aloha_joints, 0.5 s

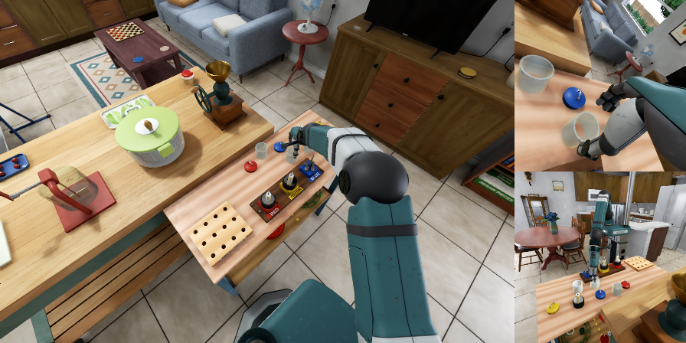R joints -53 58 73 11 0, 483 579 84, 1 2 -100, 61 79 2, 70, tips 15 4 124, 24 89 125, 6 89 125. Torso joints 726. Base. Head 50 57. Camera -15 227 805, 35 42 -84, 77 -64 0
[-0.918, 1.018, 1.273, 0.187, 0.004, 0.73, 0.015, 0.004, 0.124, 0.024, 0.089, 0.125, 0.006, 0.089, 0.125, 0.726, 0.000, 0.000, 0.000, 0.872, 0.995]

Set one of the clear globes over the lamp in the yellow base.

[-0.917, 1.067, 1.258, 0.151, 0.003, 0.73, 0.015, 0.004, 0.124, 0.023, 0.089, 0.125, 0.006, 0.089, 0.125, 0.726, 0.000, 0.000, 0.000, 0.871, 0.995]
